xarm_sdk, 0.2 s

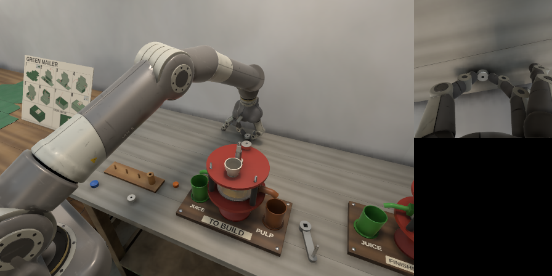R 841 4 29, 19 5 -98, 0 100 5, 22, tips 0 -24 176, 30 104 172, 0 21 178, -30 104 172. Base. Camera 98 -404 658, 60 51 -61, 63 -77 -3
arm.set_servo_cartesian([840.5, 3.7, 28.6, 177.1, 11.0, 179.4])
arm.set_gripper_position(123)
arm.move_thumb(0.0, -24.2, 175.7)
arm.move_index(30.3, 104.1, 172.0)
arm.move_middle(0.0, 21.2, 177.8)
arm.move_ring(-30.3, 104.0, 172.1)
base.move(0.0, 0.0, 0.0)

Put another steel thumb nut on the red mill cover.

arm.set_servo_cartesian([835.2, 0.4, 62.1, 177.1, 11.0, 178.4])
arm.set_gripper_position(41)
arm.move_thumb(0.0, -19.2, 174.2)
arm.move_index(30.3, 98.8, 175.0)
arm.move_middle(0.0, 14.1, 175.3)
arm.move_ring(-30.3, 98.7, 175.1)
base.move(0.2, 0.0, 0.0)
